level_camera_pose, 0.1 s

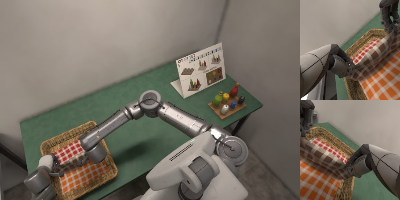R -336 1025 479, -8 99 12, -50 -14 86, 0, tips 18 46 133, 25 62 136, 7 61 135, -11 56 131. L -513 1028 386, -5 99 13, 34 14 -93, 0, tips 18 -46 133, 25 -60 136, 7 -59 135, -11 -54 132. Base. Camera 1165, -1 78 63, 100 1 0
R416756370492599512450486586000t500500500i500500500m500500500r500500500 L372757347495599513534514407000t500500500i500500500m500500500r500500500 B500500500

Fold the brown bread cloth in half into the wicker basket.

Rt501511496i498490496m500496498 L373757344495599513536514408000t501488495i498510496m500503499
